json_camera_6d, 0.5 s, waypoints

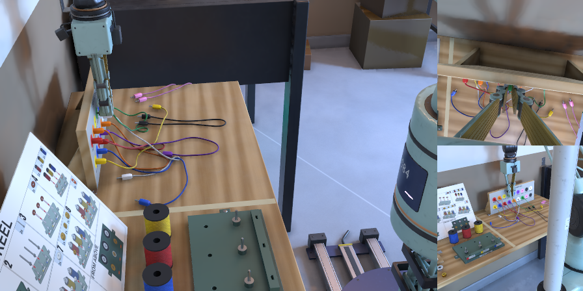R -288 -102 1298, 2 83 56, -11 -55 83, 11. Base. Camera 766, -2 -83 -56
{"arm": {"position": [-0.288, -0.102, 1.298], "rotation": [-0.994, 0.076, -0.084, -0.112, -0.551, 0.827], "gripper": 0.011}, "base": [0.000, 0.000, 0.000]}

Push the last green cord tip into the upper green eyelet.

{"arm": {"position": [-0.300, -0.101, 1.298], "rotation": [-0.994, 0.074, -0.084, -0.111, -0.552, 0.826], "gripper": 0.000}, "base": [0.000, 0.000, 0.000]}
